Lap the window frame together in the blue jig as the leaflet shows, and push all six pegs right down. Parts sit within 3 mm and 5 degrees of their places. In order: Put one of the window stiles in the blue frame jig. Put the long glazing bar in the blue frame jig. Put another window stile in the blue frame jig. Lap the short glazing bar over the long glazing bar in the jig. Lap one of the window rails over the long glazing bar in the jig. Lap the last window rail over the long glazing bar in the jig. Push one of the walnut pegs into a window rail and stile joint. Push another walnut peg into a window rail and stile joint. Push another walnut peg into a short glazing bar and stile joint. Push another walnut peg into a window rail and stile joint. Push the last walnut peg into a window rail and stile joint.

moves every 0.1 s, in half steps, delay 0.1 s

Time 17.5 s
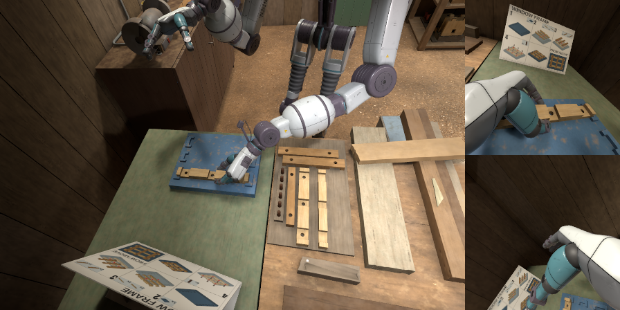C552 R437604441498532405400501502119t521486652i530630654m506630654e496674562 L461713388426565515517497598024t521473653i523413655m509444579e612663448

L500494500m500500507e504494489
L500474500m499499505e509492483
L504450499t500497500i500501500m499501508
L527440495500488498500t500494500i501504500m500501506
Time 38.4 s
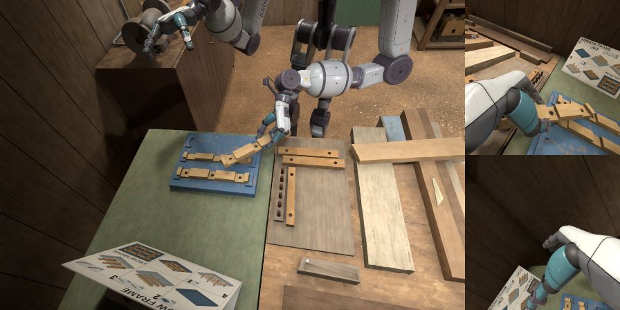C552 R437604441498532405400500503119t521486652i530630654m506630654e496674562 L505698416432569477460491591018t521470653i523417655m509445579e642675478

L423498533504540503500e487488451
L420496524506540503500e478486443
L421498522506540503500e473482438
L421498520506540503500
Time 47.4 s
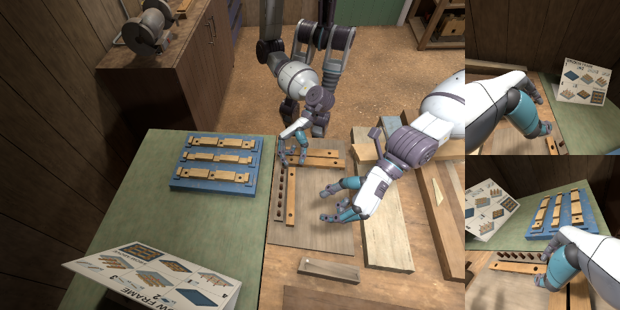C552 R535707394503565424404522516020t521530653i523586654m509554593e524676539 L546671330427567515518497598029t522476653i522408655m509445593e680603411

R499510494
R500518490500498498500
R501516492
R501506496
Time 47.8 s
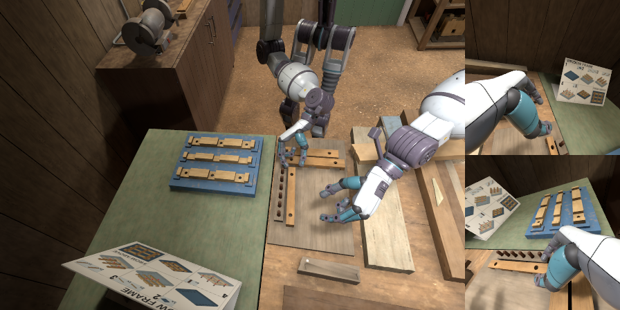C552 R535709393504565424404523515020t521530653i523586654m509554593e525676538 L546671330427567515518497598029t522476653i522408655m509445593e680603411

hold
hold
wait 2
R500502500
R500506500e494500499
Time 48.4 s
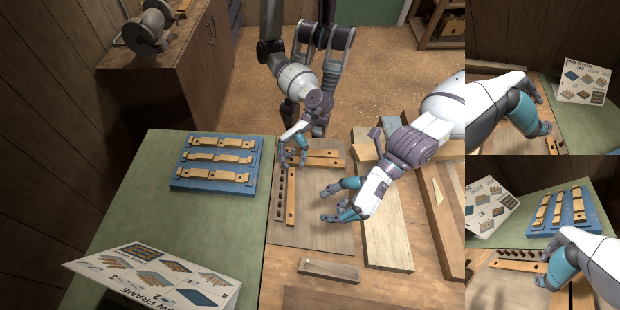C552 R535709393504565424404523515020t521530653i523586654m509554593e525676538 L546671330427567515518497598029t522476653i522408655m509445593e680603411

R500510500e494500499
R500512500e496500499
R500508500
R500506500
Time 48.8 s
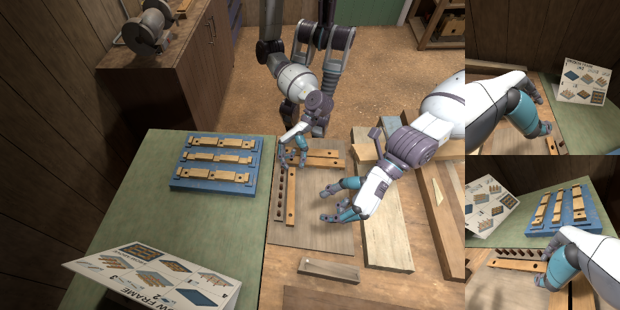C552 R535711393504565424404523515020t521530653i523586654m509554593e524676538 L546671330427567515518497598029t522476653i522408655m509445593e680603411

R500506500
R500506500
hold
R500504500
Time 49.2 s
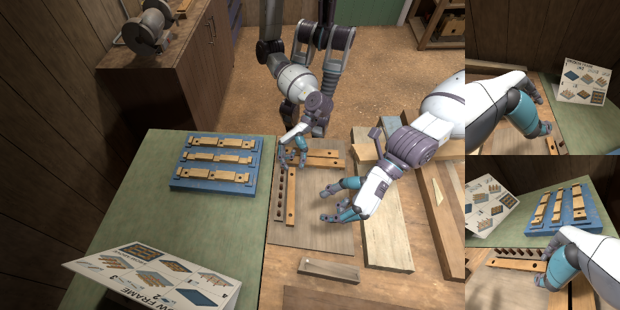C552 R535712393504565424404523515020t521530653i523586654m509554593e524676538 L546671330427567515518497598029t522476653i522408655m509445593e680603411

Ri499501500
hold
hold
R513502498i499502501
R525502496
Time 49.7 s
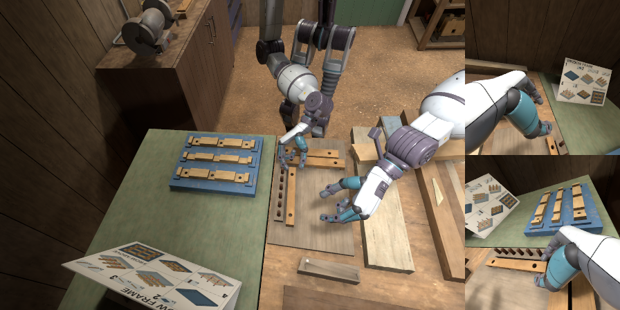C552 R535712393504565424404523515020t521530653i522586654m509554593e524676538 L546671330427567515518497598029t522476653i522408655m509445593e680603411

R536500494e518498489
R536498494e502494480
R534498494i500499499e486492475
R532502494e492494476
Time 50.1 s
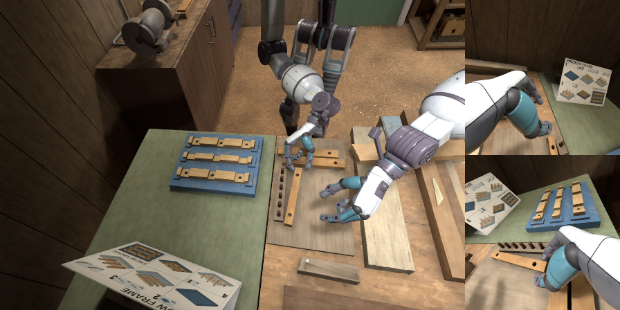C552 R542712392504565424404523515021t521530653i522588655m509554593e526676535 L546671330427567515518497598029t522476653i522408655m509445593e680603411

R529502495e498496479
R527498497e497494483
R513488496e485492483
R503480496500500500500e479492482
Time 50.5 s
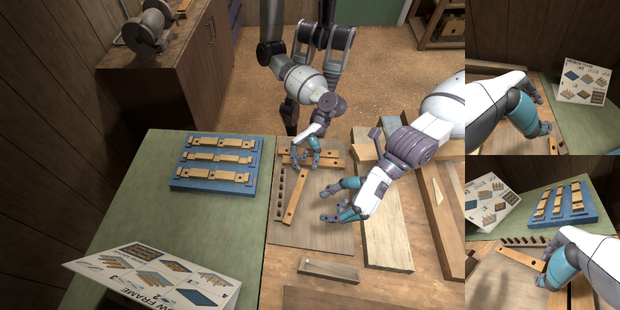C552 R548712391504565424404523515020t521530653i522587655m509554593e525674531 L546671330427567515518497598029t522476653i522408655m509445593e680603411

R492478488504506503500e476486465
R489478474507510505500e481478440
R483484460510514510500e486468420
R482496456512516510500e495462414
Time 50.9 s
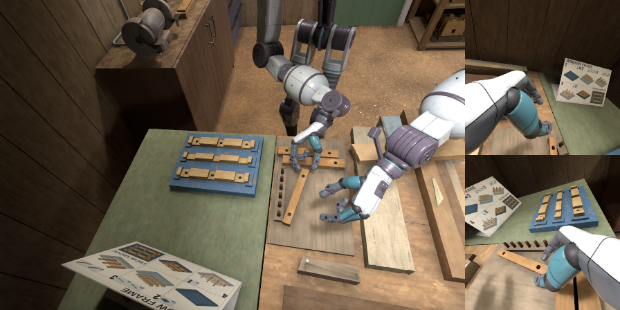C552 R546708388498567426404520520020t521530653i522587654m509554593e521672524 L546671330427567515518497598029t522476653i522408655m509445593e680603411

R480498454512518512500e502456409
R482498454512518512500e508452410
R482500456512518512500e512450411
R480500456512518510500e516446413
